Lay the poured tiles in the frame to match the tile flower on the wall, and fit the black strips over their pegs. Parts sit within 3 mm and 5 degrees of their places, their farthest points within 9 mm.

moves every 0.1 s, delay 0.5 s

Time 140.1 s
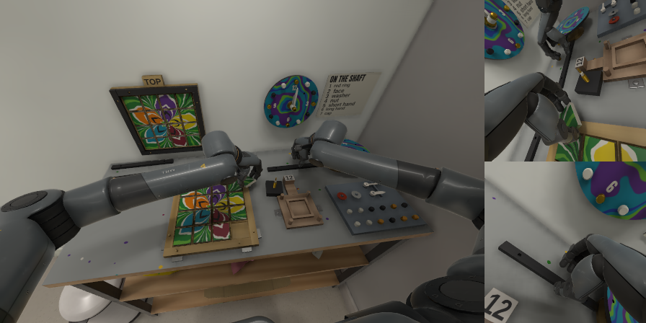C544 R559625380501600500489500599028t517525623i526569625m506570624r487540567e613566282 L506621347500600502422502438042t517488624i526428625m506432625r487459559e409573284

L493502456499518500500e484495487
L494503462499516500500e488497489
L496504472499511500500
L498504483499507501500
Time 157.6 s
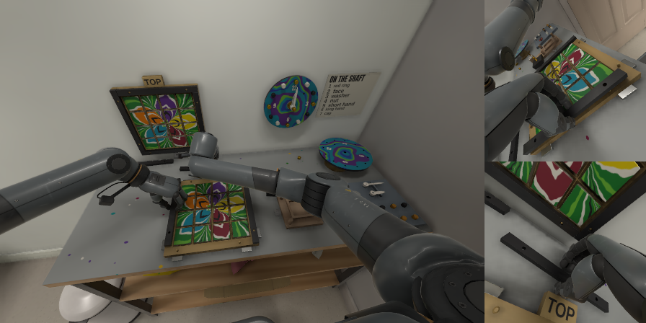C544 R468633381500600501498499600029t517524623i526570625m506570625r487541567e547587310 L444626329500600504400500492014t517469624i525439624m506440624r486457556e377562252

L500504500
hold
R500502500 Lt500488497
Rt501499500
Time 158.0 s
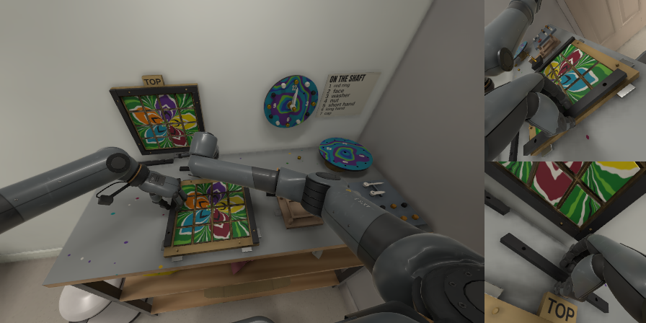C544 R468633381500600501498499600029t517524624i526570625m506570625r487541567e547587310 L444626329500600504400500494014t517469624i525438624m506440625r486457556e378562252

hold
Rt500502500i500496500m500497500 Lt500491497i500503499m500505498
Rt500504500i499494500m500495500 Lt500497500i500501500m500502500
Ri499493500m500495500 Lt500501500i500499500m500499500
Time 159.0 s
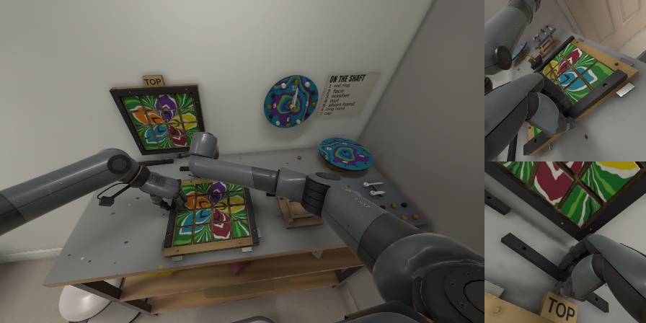C544 R468633380500600501497499600021t516526624i525563625m506564625r487541567e547587310 L444627329500600504400500494017t517471624i525437624m506438625r486457556e378563252

Rt501507498i500495498m500498499 L485492500499500500500t500516499i502482500m500483500r500501505
R501502500t501512497i499492498m500498498r500500498 L473499498497500500500t500517500i502482500m500482500r500501505
R501501500t501516496i499491498m500496497r500500497 L478505498t500518500i502482500m500482500r500501504
R501498501 L490506500t501515501i501485501m500482500r500501503
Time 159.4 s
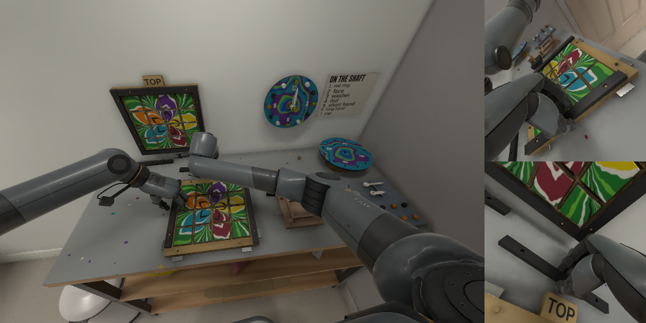C544 R468633381500600501498499600015t516527625i524558626m506559625r487541567e547587310 L444627329500600504400500494028t517476624i526431624m506432625r487458558e378563252

R501493500r500500497 L497499501500499500500t500515499i501490500m500485500r500501502
R501488496r500500497 L498491502500498500500
R502482482e511497502 L494490504500494501500i500497499
R504480467500499500500r500500497e518500500 L489493507499489500500
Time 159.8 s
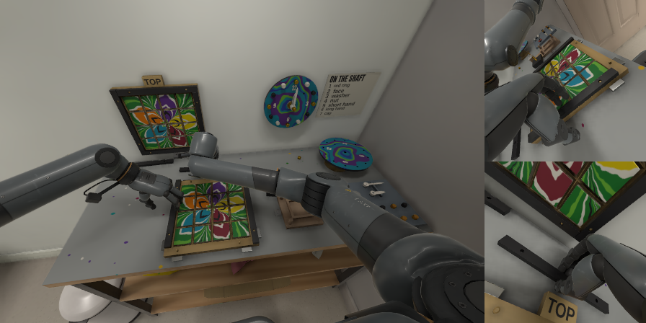C544 R468633380500600501498499600014t516527624i524558625m506559625r487541565e548587310 L436625328500600501400501494069t517496624i528409625m506411625r487459565e377561250

R506483456e521506496 L485496510499485500500
R507488450500498500500 L482497513499482500500
R507492446r500501497 L481498514499481500500
R507494445499499499500 L480498514499481500500e497492493
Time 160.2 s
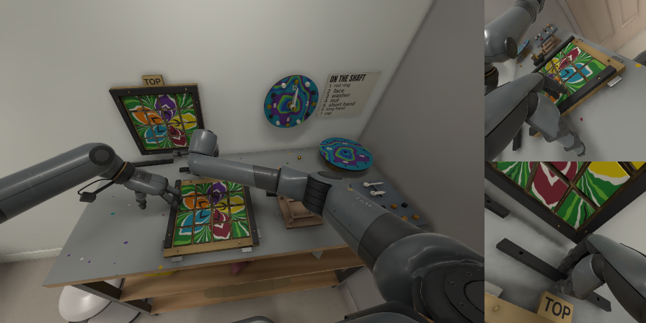C544 R468628377500600501498499600014t516528624i524558626m506559625r487541562e550586310 L434623329500600501401500489096t516510623i529399625m506396625r487460567e376560249

R507496445499499499500 L480499513499481500500e498493495
R506498445499498500500 L480499513499481499500e498493495
R506499445499498500500t503514497r500501499 L480499513499481499500e498496494
R507499445 L481499513500481500500e499498497
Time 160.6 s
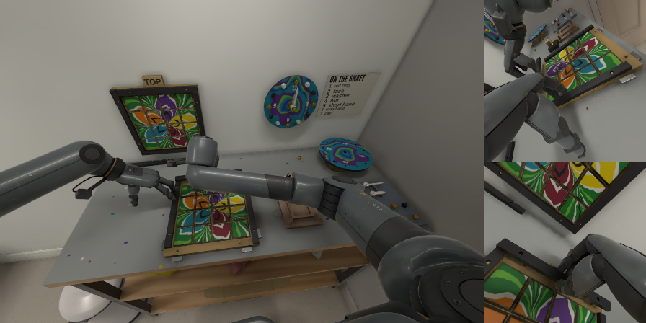C544 R471622356500600502495498600014t516528624i524558626m506559625r487541559e559591307 L427622334501600499407500464096t516510623i529397624m506396625r487460567e375558246

R507499445499499499500 L481500513500481500500e499497497
R507501445499498499500 L480500513499480499500
R506502449e497511491 L480499513499480499500
R505503455499499500500e497495505 L480500513500481500500
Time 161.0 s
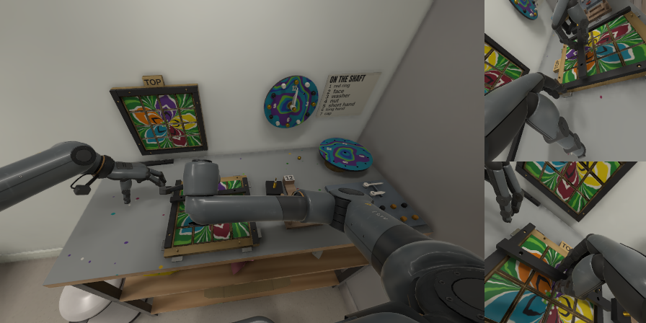C544 R473621333499600502493498600014t516528624i524558626m506559625r487542557e563596303 L418621340502600497421500439096t516510623i529397624m506396625r487460567e374556244

R504504467e499484514 L480500513500481500500
R504505481499499499500e499485513 L480501513500481499500
R502503491e499492507 L480501514500481499500
L481501514500481499500
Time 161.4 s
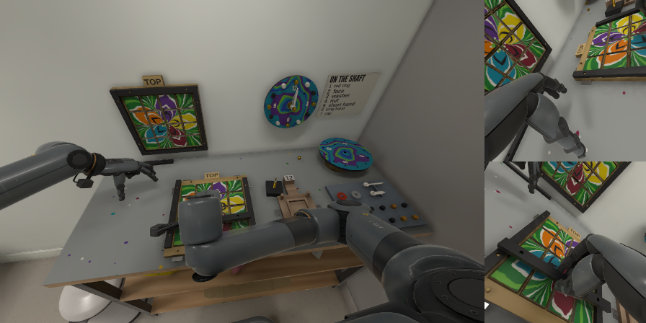C544 R476621312500600501491499600014t516528624i524558626m506559625r486543556e563600299 L410621345504600497439500420096t516510623i529397624m506396625r487460567e374555244

R500500500 L481500513500481499500
L480501512500481499500
L480501513500481499500
L481502513501481499500
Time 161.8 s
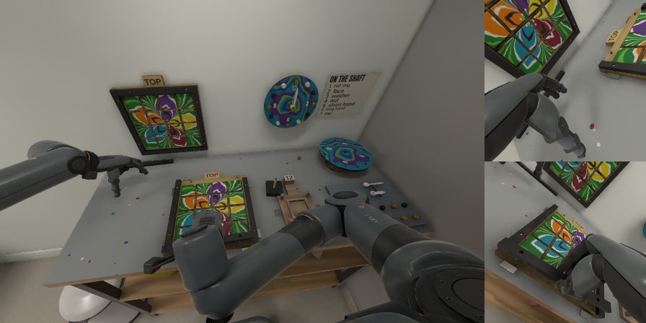C544 R477623300500600501490499599014t516528624i524558626m506559625r486543556e563596303 L401621352507600498468500405096t516510623i529397624m506396625r487460567e374554244

L480502513501481499500
L480502513500481499500
L481502513500480499500
L480502513501480499500
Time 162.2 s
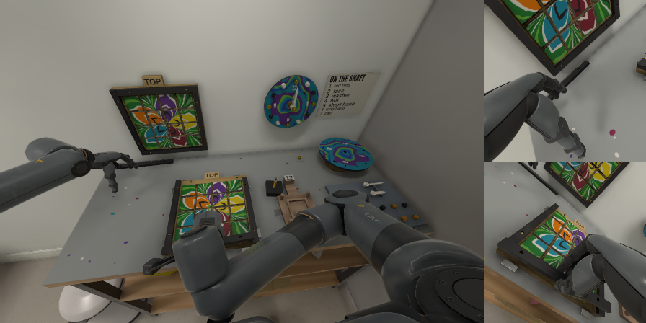C544 R477623300500600500490500599014t516528624i524558626m506559625r486543556e563596303 L393622357509600499493500400096t516510623i529397624m506396625r487460567e374556245

L481504513501481499500
L481505513501482500500
L484505511501484500500e506505512
L487506509501487500500
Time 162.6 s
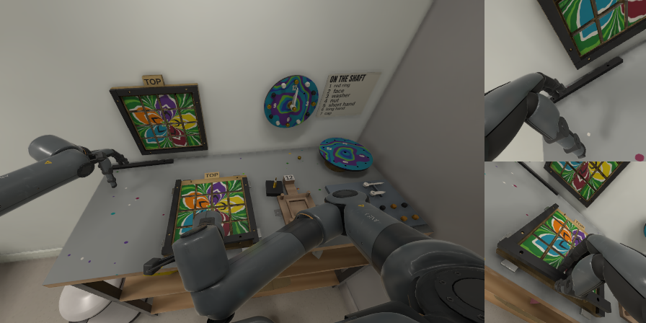C544 R477623300500600500490500599014t516528624i524558626m506559625r486543556e563596303 L383623363511599503526500403096t516510623i529397624m506396625r487460567e376559249

L491507506501491500500
L495507503500495500500
L498505501500497500500
hold
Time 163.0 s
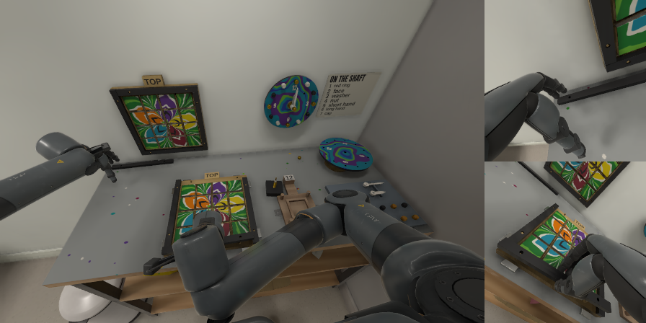C544 R477623300500600500490500599014t516528624i524558626m506559625r486543556e563596303 L375625369512599507551500414096t516510623i529397624m506396625r487460567e379563254

hold
hold
R499502501500501503500 L501502501
R498505501499502505500 L501505502
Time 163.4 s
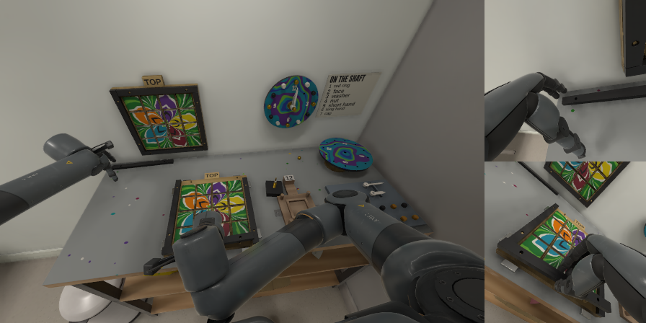C544 R477623300500600500490500599014t516528624i524558626m506559625r486543556e563596303 L373628371512599508559500419096t516510623i529397624m506396625r487460567e380565256

R499506501499502504500t501514497i499491497 L501507503
R500505500 L500508502
R500503500 L500507501
L500505500
L500503500
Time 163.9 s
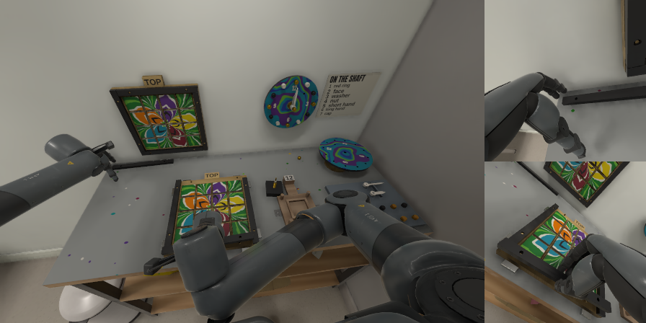C544 R477624300499600500490499600014t516528624i524558626m506559625r486543556e563596303 L373628371511599509559500419096t516510623i529397624m506396625r487460567e380565257

hold
hold
hold
R500500500500501500500
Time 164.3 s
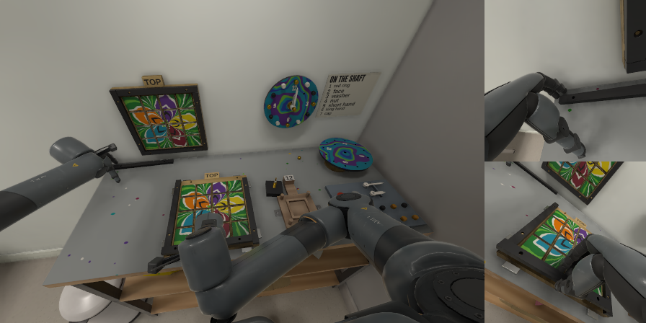C544 R476626300495600500492500600014t516528624i524558626m506559625r486543556e565597302 L373632372511599509559500419096t516510623i529397624m506396625r487460567e382567258

hold
R500500500500501499500
hold
R500500500500501500500
hold
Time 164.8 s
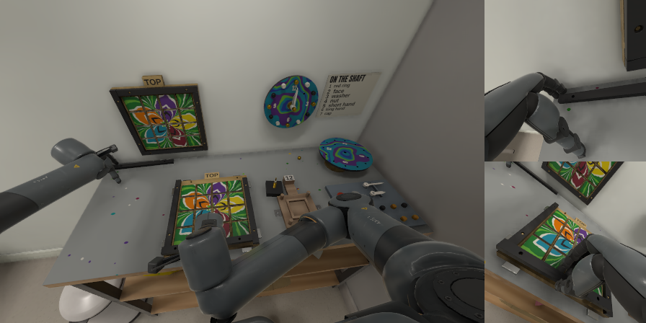C544 R476626300495600500492500600014t516528624i524558626m506559625r486543556e565597302 L373632372511599509559500419096t516510623i529397624m506396625r487460567e382567258

hold
hold
R500501500
R501503500
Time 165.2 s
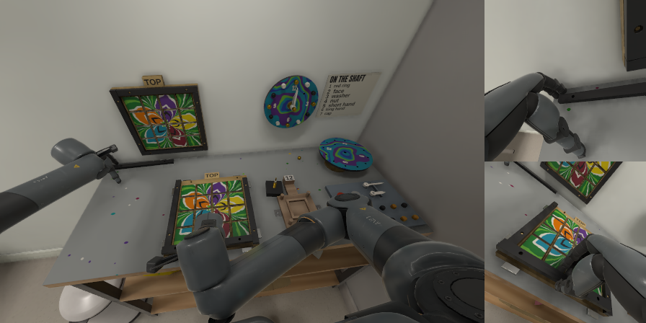C544 R476626300496600500494500600014t516528624i524558626m506559625r486543556e564598302 L373632372511599509559500419096t516510623i529397624m506396625r487460567e382567258

R501504500
R500504500
R500505500
R500504499
Rt503514496
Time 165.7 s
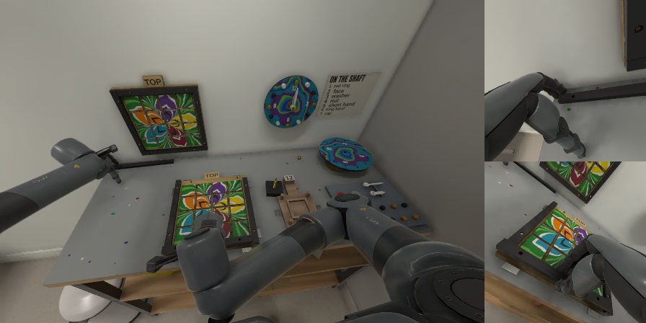C544 R477627300496600500494500600014t516528624i524558626m506559625r486543556e564598301 L373632372511599509559500419096t516510623i529397624m506396625r487460567e382567258

hold
hold
R500500500t501507499i500495499m500497499 L500500499t500491501i499508501m500506500
Rt499500500i500499500m500499500 L499501498t500486501i499513501m500511500
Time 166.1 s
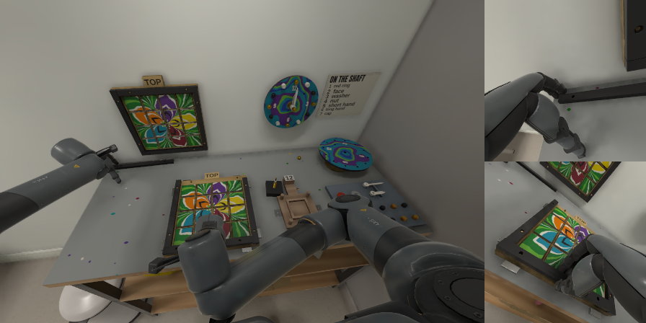C544 R477628300496600500494500600014t516528624i524558626m506559625r486543556e565598301 L373632372511599509559500419096t516510623i529397624m506396625r487460567e382567258

Rt500499500i500501500m500501500 L499501495t500486500i499513500m500512500
Rt500499500i500502500m500502500 L500501491t500489500i499511500m500512500
Rt500498500i500503500m500503500 L502501488t500489500i499510500m500512500
R500499500t500498500i500504500m500503500 L502501486t500486500i499512500m500512500
R500494500t501494500i501514500m500508500r500499504 L502501486t500487500i499511500m500512500
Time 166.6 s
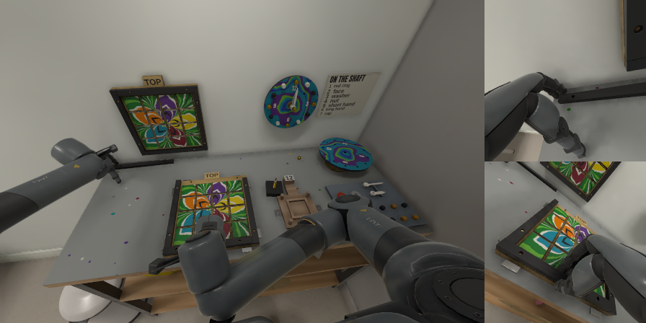C544 R477628300496600500494500600014t516527624i524558626m506559625r486543556e565598301 L373632372511599509559500419090t517506624i528401625m506398625r487460567e381567258

R500490502t501496499i501512498m500508499r500498506 L502501486t500490500i499511500m500512500
R499493512501500498500t501499499i501507498r500497507 L502501487t500492500i499505500m500512500
R498499522501500497500t501502499i500501499r500499506 L502501488t500498500i499506500m500505500
R498505517500500498500m500501500r500500504 L500501491t500498500m500505500
